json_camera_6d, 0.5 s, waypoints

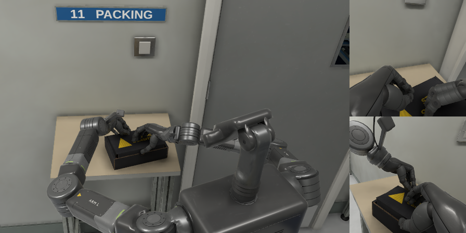R -134 108 1560, -63 65 43, -53 -76 37, 40, tips 14 19 125, 21 75 126, 5 75 125, -12 78 122, -28 77 109. L -188 56 1609, 52 51 68, 20 71 -68, 0, tips 14 -39 123, 21 -49 125, 4 -51 125, -13 -51 121, -27 -53 109. Base. Camera 2008, 8 -77 -63
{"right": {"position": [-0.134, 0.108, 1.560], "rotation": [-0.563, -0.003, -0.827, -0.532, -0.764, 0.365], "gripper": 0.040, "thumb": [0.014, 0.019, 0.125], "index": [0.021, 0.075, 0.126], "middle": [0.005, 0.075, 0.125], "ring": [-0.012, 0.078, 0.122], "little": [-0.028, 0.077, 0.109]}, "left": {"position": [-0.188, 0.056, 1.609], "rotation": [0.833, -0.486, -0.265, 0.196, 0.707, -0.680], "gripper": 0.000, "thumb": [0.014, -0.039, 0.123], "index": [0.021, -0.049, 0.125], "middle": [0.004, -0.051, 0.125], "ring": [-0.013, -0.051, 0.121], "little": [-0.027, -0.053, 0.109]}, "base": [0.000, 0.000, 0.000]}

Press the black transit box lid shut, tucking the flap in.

{"right": {"position": [-0.133, 0.109, 1.556], "rotation": [-0.549, 0.016, -0.836, -0.519, -0.790, 0.326], "gripper": 0.043, "thumb": [0.016, 0.019, 0.124], "index": [0.021, 0.078, 0.126], "middle": [0.004, 0.078, 0.125], "ring": [-0.012, 0.075, 0.121], "little": [-0.028, 0.080, 0.109]}, "left": {"position": [-0.188, 0.063, 1.611], "rotation": [0.829, -0.495, -0.259, 0.199, 0.695, -0.691], "gripper": 0.000, "thumb": [0.015, -0.043, 0.122], "index": [0.022, -0.050, 0.125], "middle": [0.005, -0.051, 0.125], "ring": [-0.013, -0.051, 0.122], "little": [-0.028, -0.053, 0.109]}, "base": [0.000, 0.000, 0.000]}
